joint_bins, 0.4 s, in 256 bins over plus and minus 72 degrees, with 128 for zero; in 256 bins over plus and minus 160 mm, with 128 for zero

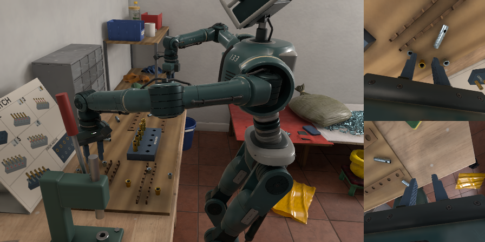R joints 123 75 -124 120 -84 84 57, 373 -339 133, 0 0 -100, -26 -97 0, 32. L joints 93 33 -108 67 -80 76 -18, 576 239 57, 0 -1 -100, 77 64 -1, 33. Torso joints 430. Base. Camera 252 1066 598, 4 -90 -42, -100 -5 3

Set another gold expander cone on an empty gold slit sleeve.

128 128 128 128 128 128 128 74 125 121 129 119 129 127 126 76 128 128 128 128
